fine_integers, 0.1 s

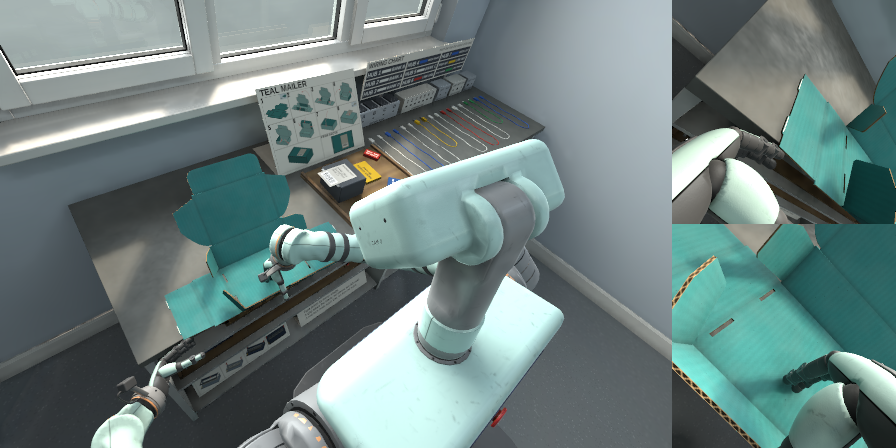R 432 -4 754, -38 6 -92, 92 -5 -39, 81, tips 13 -10 103, 18 88 105, 4 90 105. L 409 232 744, 9 -100 0, -74 -6 67, 81, tips 13 10 103, 18 -90 104, 3 -90 106. Base. Camera 58 243 1537, 44 -50 -75, -63 -76 14
43203,-370,75440,-20439,-19210,3493,8060,1325,-1041,10300,1812,8765,10476,364,8979,10531,40853,23200,74448,15026,-5904,7206,8060,1274,1027,10325,1824,-8954,10396,302,-9019,10574,0,0,0

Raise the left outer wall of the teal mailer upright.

43013,-347,74481,-20111,-19018,3760,8060,1332,-1042,10299,1815,8927,10465,741,10782,10111,41228,22899,75186,14985,-5957,7135,8051,1315,995,10369,1774,-8870,10398,306,-9022,10576,-3,-1,0
